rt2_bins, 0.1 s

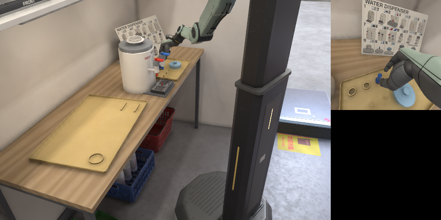R 757 -249 885, 13 36 -93, 94 -33 0, 15, tips 20 32 149, 21 80 150, 8 52 90, -13 48 80. Base. Camera -609 1018 1683, 61 -57 -55, -70 -71 -4

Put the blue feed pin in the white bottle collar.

0 129 131 124 128 128 128 222 128 128 128 128 128 128 128 128 128 128 128 128 128 128 128
